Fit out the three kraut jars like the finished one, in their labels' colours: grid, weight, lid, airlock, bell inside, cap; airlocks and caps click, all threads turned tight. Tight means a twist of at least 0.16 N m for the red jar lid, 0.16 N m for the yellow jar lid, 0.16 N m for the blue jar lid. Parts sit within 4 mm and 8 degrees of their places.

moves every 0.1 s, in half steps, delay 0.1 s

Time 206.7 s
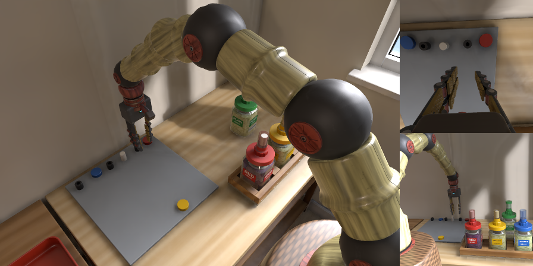C544 R445683431501600500569500572039e507556368

R424520500
R454510500
R481502503
hold
hold
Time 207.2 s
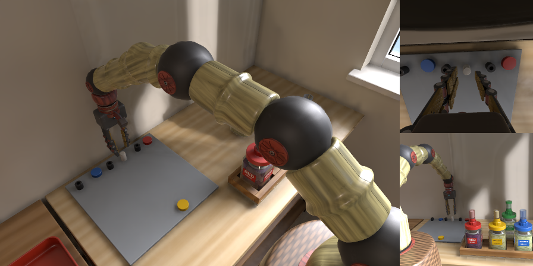C544 R426689431501600500569500572039e497571368

hold
hold
hold
hold
R504496500
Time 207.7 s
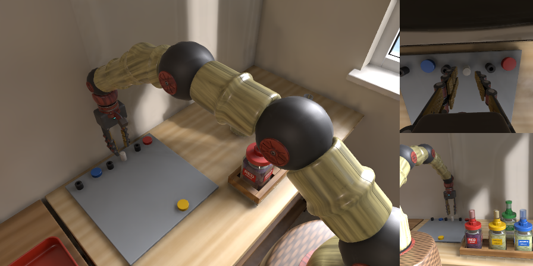C544 R426689431500600500569500573039e497571368

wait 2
R504496500
hold
R504504500
R503520499
R503530499
R503530499
R502516501
